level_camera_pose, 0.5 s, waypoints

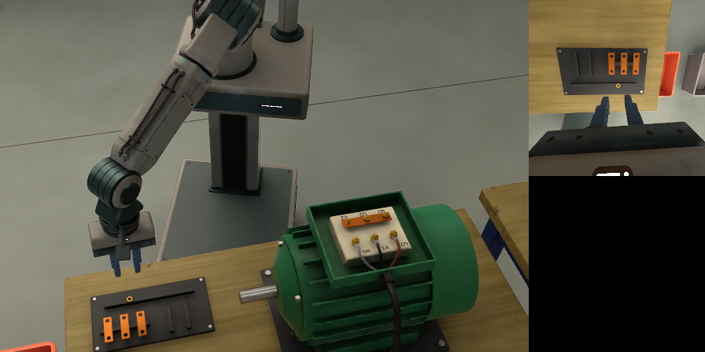R -236 997 668, -4 100 -7, -95 -6 -32, 26. Camera 1128, 2 74 67, 100 -3 0
R441749417496600493405494468026

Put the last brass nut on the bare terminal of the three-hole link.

R439775416499600501404499471026
